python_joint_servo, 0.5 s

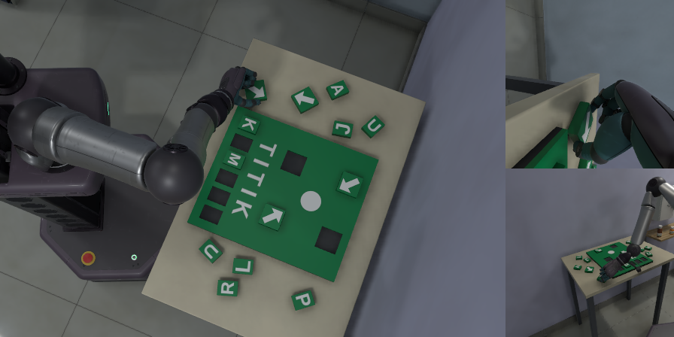R joints 25 65 37 121 -37 -31 -93, 491 188 21, 72 10 -69, -14 99 -1, 32, tips 15 13 124, 16 75 125, 6 44 71, -10 40 63, -21 39 57. Torso joints 706. Base. Camera 479 -350 1395, 0 23 -97, 100 -2 0
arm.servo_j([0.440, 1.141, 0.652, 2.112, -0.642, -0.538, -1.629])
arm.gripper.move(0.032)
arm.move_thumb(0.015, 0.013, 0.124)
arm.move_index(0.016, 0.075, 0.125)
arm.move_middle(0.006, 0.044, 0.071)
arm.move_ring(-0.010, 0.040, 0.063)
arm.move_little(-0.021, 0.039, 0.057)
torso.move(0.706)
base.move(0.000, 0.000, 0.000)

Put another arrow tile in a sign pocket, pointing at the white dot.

arm.servo_j([0.523, 1.015, 0.681, 2.154, -0.584, -0.520, -1.556])
arm.gripper.move(0.017)
arm.move_thumb(0.016, 0.028, 0.122)
arm.move_index(0.017, 0.061, 0.123)
arm.move_middle(0.006, 0.044, 0.065)
arm.move_ring(-0.010, 0.041, 0.057)
arm.move_little(-0.021, 0.040, 0.053)
